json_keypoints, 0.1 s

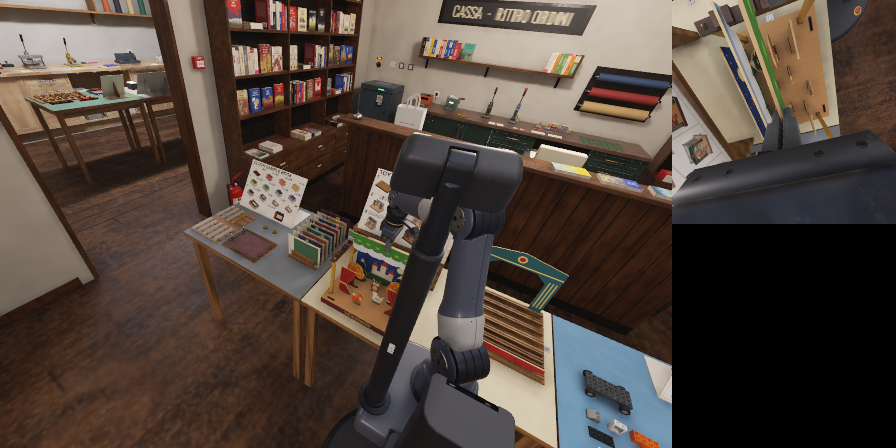R 383 312 291, 0 0 -100, -100 3 0, 3. Base. Camera -453 137 972, 73 36 -58, 49 -87 9
{"arm": {"points": [383.3, 311.8, 411.1, 394.3, 311.4, 291.1, 371.5, 312.2, 291.2]}, "base": [0.0, 0.0, 0.000]}

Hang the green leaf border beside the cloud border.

{"arm": {"points": [379.3, 330.0, 389.5, 388.8, 330.5, 269.5, 368.7, 331.2, 269.6]}}
